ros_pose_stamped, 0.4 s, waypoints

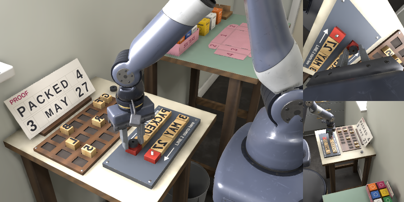R 397 148 46, 0 0 -100, 53 85 0, 34. Base. Camera 37 655 607, 42 -71 -57, -86 -50 -1
pose: {position: {x: 0.3970, y: 0.1480, z: 0.0457}, orientation: {x: 0.276, y: 0.961, z: -0.001, w: 0.001}}
gripper: {position: 0.0341}
base: {forward: 0.0000, left: 0.0000, turn_left: 0.000}

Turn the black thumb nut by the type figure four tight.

pose: {position: {x: 0.3967, y: 0.1485, z: 0.0458}, orientation: {x: 0.168, y: 0.986, z: 0.000, w: 0.002}}
gripper: {position: 0.0134}
base: {forward: 0.0000, left: 0.0001, turn_left: 0.000}
